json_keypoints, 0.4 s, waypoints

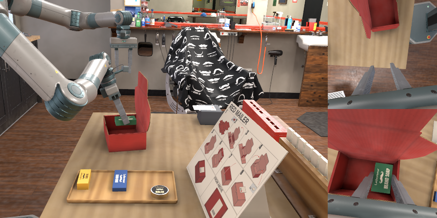R 569 -67 122, 38 1 -93, 1 -100 -1, 55. L 607 272 256, 0 0 -100, -100 -1 0, 50. Base. Camera 397 -1377 594, 24 92 -31, 97 -24 3
{"right": {"points": [523.5, -67.9, 233.0, 568.6, -29.7, 122.0, 569.0, -104.4, 121.6]}, "left": {"points": [607.0, 272.1, 376.4, 572.0, 271.4, 256.4, 641.8, 271.8, 256.4]}, "base": [0.0, 0.0, 0.000]}

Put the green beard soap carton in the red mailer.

{"right": {"points": [522.7, -67.7, 159.3, 567.4, -31.7, 48.3, 568.4, -101.4, 48.0]}, "left": {"points": [606.9, 271.7, 376.5, 571.9, 271.2, 256.6, 641.7, 271.6, 256.5]}}
